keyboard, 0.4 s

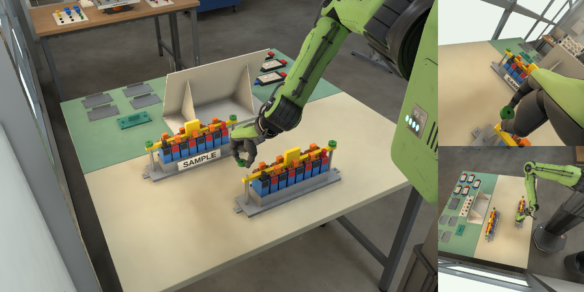R 37 683 836, -4 100 0, -71 -3 71, 11, tips 15 29 124, 15 65 126, 7 45 65, -10 43 58. Base. Camera 879, -3 60 80, 100 4 0

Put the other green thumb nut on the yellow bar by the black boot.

> a1 s1 x11 B 8 0 -3.2
